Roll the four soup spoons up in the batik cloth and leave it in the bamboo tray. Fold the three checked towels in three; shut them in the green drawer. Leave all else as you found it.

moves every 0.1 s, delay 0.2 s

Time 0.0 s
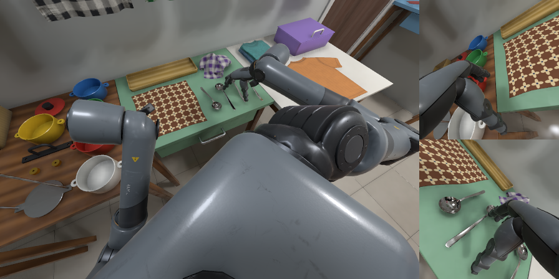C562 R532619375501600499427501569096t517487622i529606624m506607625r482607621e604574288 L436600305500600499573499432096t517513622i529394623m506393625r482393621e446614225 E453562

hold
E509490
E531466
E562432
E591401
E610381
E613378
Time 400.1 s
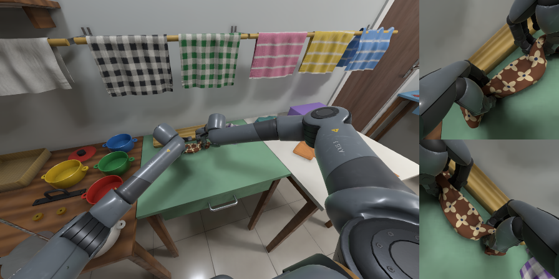C540 R494629396499600502451498587003t517539622i525560624m506558624r486543557e574552322 L457632381500600501520501402011t517463621i525437624m506435624r487458557e426597275 E483540

Lt500501501i500501500m500503500r500501502
L499502499t501500500r500501504
Lt501497499i500502500m500504499
Lt501495499i500503500m500504499
Lt501494499m500504499
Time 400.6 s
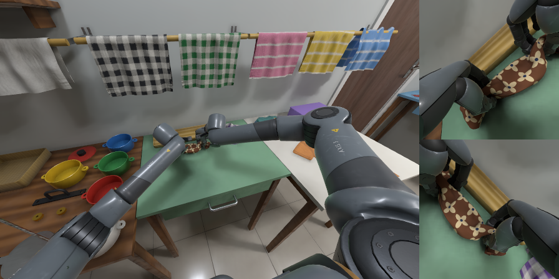C540 R494629396499600501451498587003t517539622i525560624m506558624r486543557e574552322 L457632381500600501520501402013t517465622i525437624m506435624r487458559e426597275 E483540

Lt501493498i500504499m500505498
Lt501492497i500505498m500506498r500500499
Lt501491497m500507498
Lt500496499i500503499m500505499
Lt500498500i500501500m500503499r500500501
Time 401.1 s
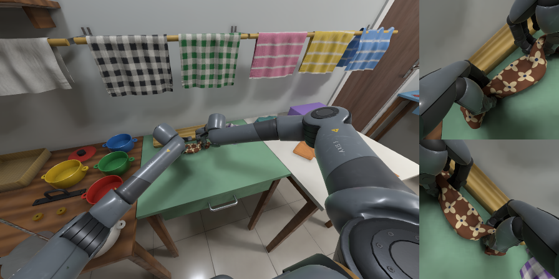C540 R494629396499600502451498587003t517539622i525560624m506558624r486543557e574552322 L457631381500600501520501402011t517464622i525438624m506435624r487459560e426597275 E483540

Lr500500502
Lt501496499i500502500m500504499
Lt501495499
Lt501493498i500503499m500505499
Lt501492498i500504499r500500499
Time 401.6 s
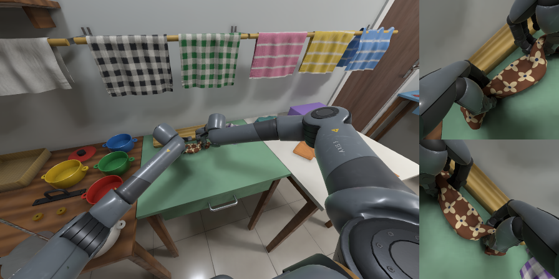C540 R494629396499600501451498587003t517539622i525560624m506558624r486543557e574552322 L457631381500600501520500402012t517465623i525438624m506436624r487459561e426597275 E483540

Lt501492498m500506498
Lt501494498i500503499m500505498
Lt501497499i500502499m500504499
Lr500500501
hold
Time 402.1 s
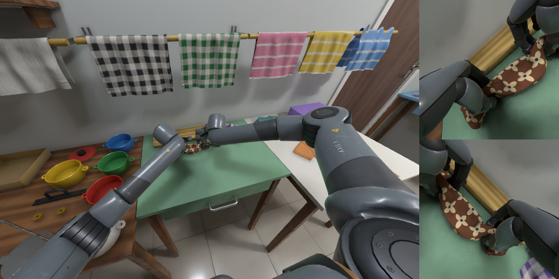C540 R494629396499600502451498587003t517539622i525560624m506558624r486543557e574552322 L457631381500600501520501402011t517464623i525438624m506436624r487459560e426597275 E483540

Lt501495499i500503500
Lt501494499m500505499
Lt501493498i500504499m500505498
Lt501491498m500506498r500500499
Lt501495499i500502499m500504499
Lt501496499
Lr500500501
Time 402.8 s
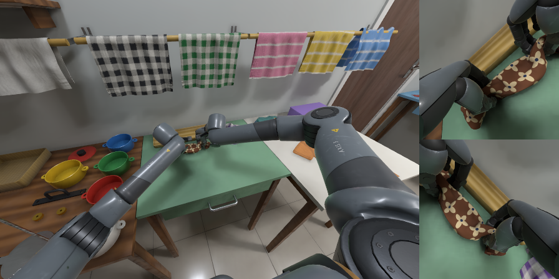C540 R494629396499600502451498587003t517539622i525560624m506558624r486543557e574552322 L457631381500600501520501402011t517465623i525438624m506436625r487459561e426597275 E483540

Lt501495499
Lt501494498i500503499m500505498
Lt501493498i500504499
L500502500r500500499
L500501500t500496499i500502500m500504499
Lr500501500
L499500500
L499499499t501495498i500503499r500500501
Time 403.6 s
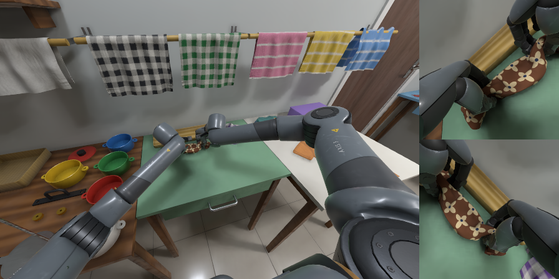C540 R494629396499600501451498587003t517539622i525560624m506558624r486543557e574552322 L457631381500600500520500402011t517465623i525438624m506436625r487459561e426597275 E483540

Lt501494498i500504499m500505498
L500500500t501493498
Lt501493498i500504499m500506498r500500499
Lm500505498
Lt501495499i500502499m500504499
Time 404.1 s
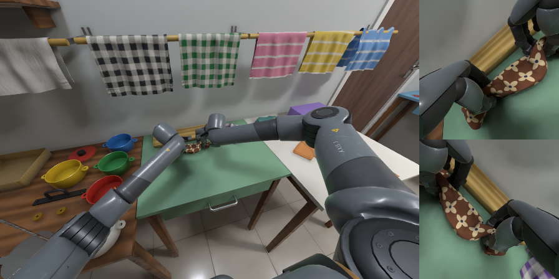C540 R494629396499600502451498587003t517540622i525560624m506558624r486543557e574552322 L457631381500600500521500402008t517463622i525439624m506437624r487459562e426597275 E483540

Lt501497500m500502499
Lr500500501
Lt501496499m500503499
Lt501495498i500503499m500504498
Lt501494498m500505498r500500499
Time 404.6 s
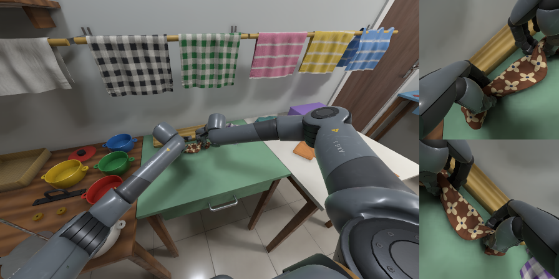C540 R494629396499600501451498587003t517540622i525560624m506558624r486543557e574552322 L457631381500600500520500402009t517463623i525439624m506437624r487459561e426597275 E483540

Lt501493498i500504499
L500500500t501494498
L500499500t500497499i500502499m500503499
L500498500r500500501
L500496500
L500495500t501496499i500502500m500503499
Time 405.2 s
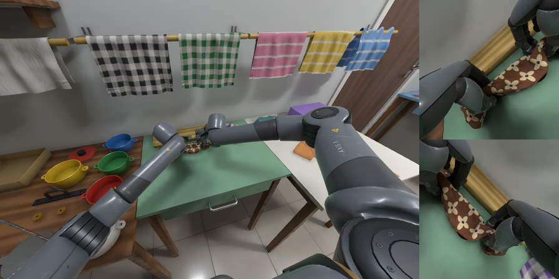C540 R494629396499600501451498587003t517540622i525560624m506558624r486543557e574552322 L457630381500600500521500402007t517463622i525440624m506438624r487459561e426597275 E483540

L500494500t501495499i500503500m500503499
L500494500t501494498i500504499m500503499r500500499
L500494500t501493498
L500494499t501492497i500506498m500503499r500499498
L500494499t501491497
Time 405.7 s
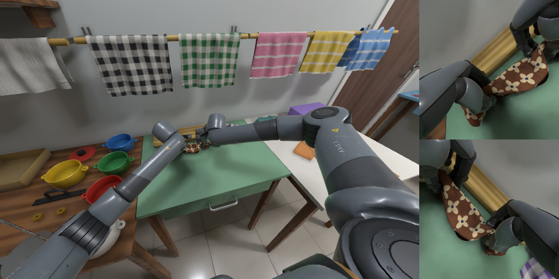C540 R494629396499600501451498587003t517539622i525560624m506558624r486543557e574552322 L457628381500600500521500402006t517462622i525439624m506441623r487459561e426596276 E483540

L500495500t501490497i499507498m500504499
L501494500t501489497r500500499
L501495500t501488496i499508498m500505498
L500496500t501487495i499509497m500506497r500500498
Lt501485494i499510497m500507497
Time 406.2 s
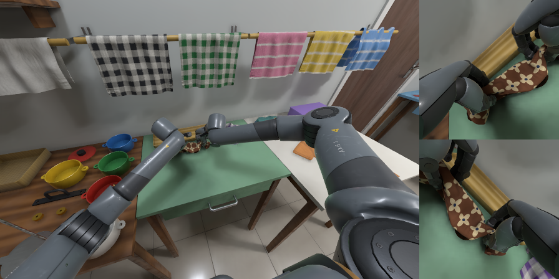C540 R494629396499600501451498587003t517539622i525560624m506558624r486543557e574552322 L457626381500600500521500402005t518461622i525439625m506441624r487458559e426595276 E483540

Lt501484494i499510497r500499499
Lr500499499
hold
Li499510497m500508497
hold
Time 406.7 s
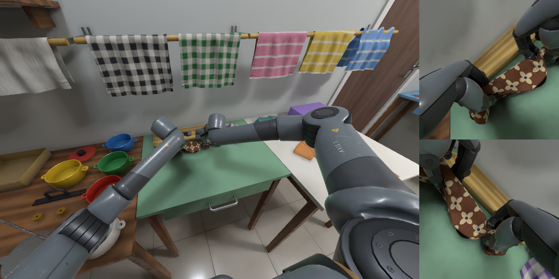C540 R494629396499600501451498587003t517540622i525560624m506558624r486543557e574552322 L457625381500600500521500402004t517461622i525440624m506441624r486457557e426595276 E483540

hold
Lm500509496
hold
hold
hold
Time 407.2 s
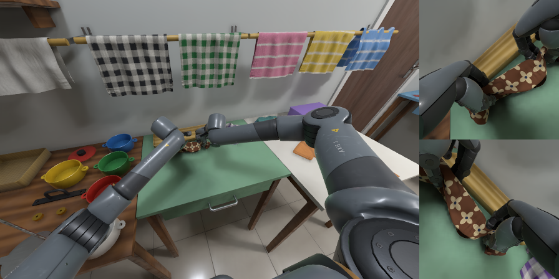C540 R494629396499600501451498587003t517540622i525560624m506558624r486543557e574552322 L457625381500600500521500402004t517461622i525440625m506441624r486457557e426595276 E483540

hold
hold
hold
hold
hold
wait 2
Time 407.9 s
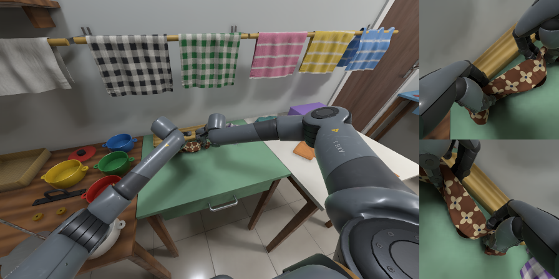C540 R494629396499600501451498587003t517540622i525560624m506558624r486543557e574552322 L457625381500600500521500402004t517461622i525440625m506441624r486457557e426595276 E483540

hold
hold
hold
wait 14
R500499500t502514494i499491497m500493497 L500498500t502483493i499511496
R500498500501500501500t502516494m500492497 L500497500500500501500m500509496
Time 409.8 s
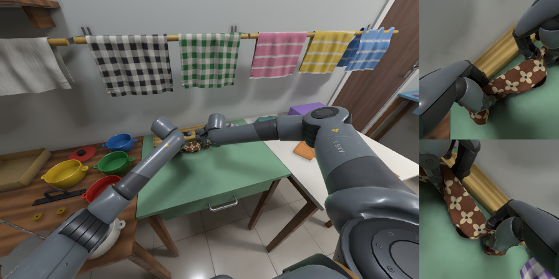C540 R494629396499600501451498587003t517540622i525560624m506558624r486543557e574552322 L457625381500600500521500402004t517461622i525440625m506441624r486457557e426595276 E483540

R500496500 L501495500501500502500
R501495500501500502500i499490497m500492496 L501493500501500502500
R500495501m500491496 L500492500501500502500
R500496501500500502500t502516493 L500493500501500502500
R500495501501500502500 L500494501501500502500
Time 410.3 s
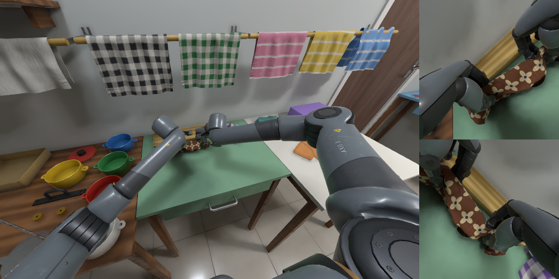C540 R494628396497600503451496587002t517540622i525560624m506558624r486543557e575552321 L457623381498600501521501402004t517461622i525440625m506441624r486457557e426595277 E483540

R501495500501500502500 L500493501
R500495500501500502500 L500493500500500502500
R500495500501500502500 L500493500501500502500
R500496501500500502500 L500494500501500502500
R500496501500500502500 L500494500
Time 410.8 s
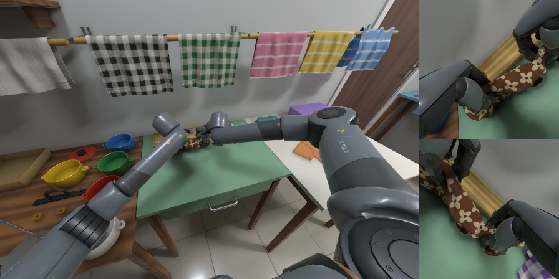C540 R494625396493600504451493587002t517540622i525559625m506557624r486543557e577552321 L457620382494600502520503402000t517457621i524443624m506445623r486457557e426593278 E483540

R500496500 L500496500500500501500t502486495
L500497500
L500498500500500501500m500506498
R500499500 Lt502486494
Li499510497
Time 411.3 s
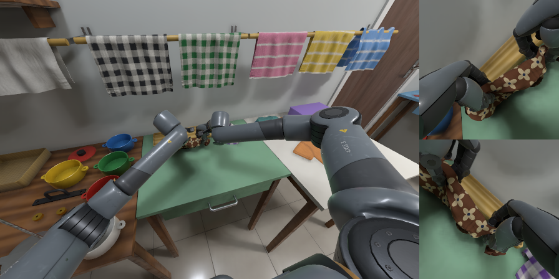C540 R493624397491600504451492587002t517540622i525559625m506557624r486543557e578552320 L457617382492600503520504402000t517456621i524442624m506445623r486457557e426592278 E483540

hold
Lt502485494
Li499510496m500507497
hold
Li499511496
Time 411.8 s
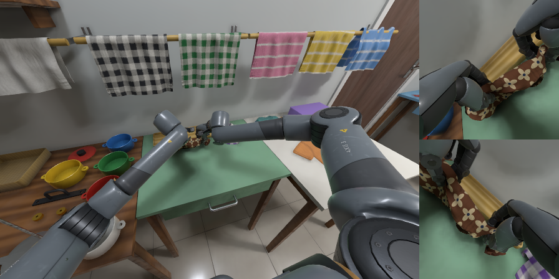C540 R494624397491600504451492587002t517540622i525559625m506557624r486543557e578552320 L457617382492600503520504402000t517457622i524443625m506445623r486457557e427592279 E483540

hold
hold
hold
R500498500501500501500 L500498499501500500500
R500496500 L500496499
R501494499502500501500 L500495499502500500500
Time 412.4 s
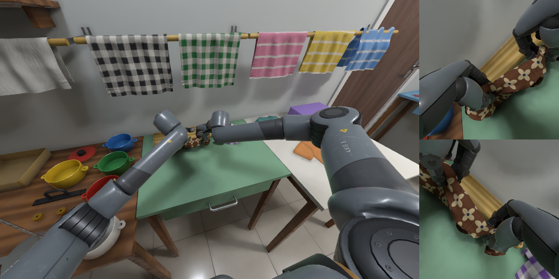C540 R494624397491600504451492587002t517540622i525559625m506557624r486543557e578552320 L457617382492600503520504402000t517457622i524443625m506445624r486457557e427592279 E483540

R500493499503500501500 L500494499503500501500
R500493499 L500494499
R501493500502501500500 L500493500502501501500
R501493500503501501500 L500493500503501501500
R501493499503500501500 L500493499
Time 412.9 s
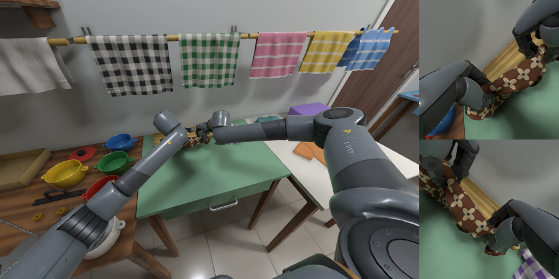C540 R493621397490599508451488587002t517540622i525560625m506557624r486543557e580551320 L457615382491599506520508402000t517457622i524443625m506445624r486457557e426593278 E483540

R501493499 L501493499502500500500
R500494500502500500500 L501494499502500501500
R500496500 L500496499502500501500
R500497499501500501500
hold
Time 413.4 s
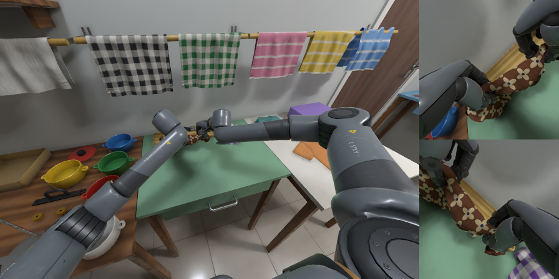C540 R494618397489599512452484586002t517540622i525560625m506557624r486543557e582551319 L457612382490599510519512403000t517457622i524443625m506445624r486457557e425593278 E483540

R501499500
L500499500
hold
hold
hold
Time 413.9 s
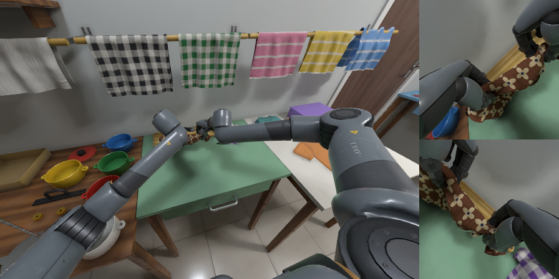C540 R494617397488598513452483586002t517540622i525560625m506557624r486543557e582551318 L457612382489599511519513403000t517457622i524443625m506445624r486457557e425593277 E483540

hold
R500500497500500499500 L501499496500500499500
R501501493499500499500 L501500493499500499500
R502501489498500498500 L501502490498500498500
R503502486498500498500 L503503487498500498500
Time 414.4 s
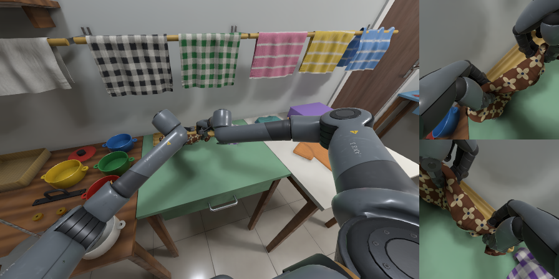C540 R494617396489598513452483586002t517540622i525560625m506557624r486543557e582551318 L458612381490599511519513403000t517457622i524443625m506445624r486457557e424593277 E483540

R503503486498500497500e504494498 L503504486498500498500
R503504486498500497500e501494499 L503505486498499498500
R502504487498499498500 L502506487498499498500
R502506487498500498500 L502506487498500498500
R502506488499500498500 L502507488498500498500e494506492
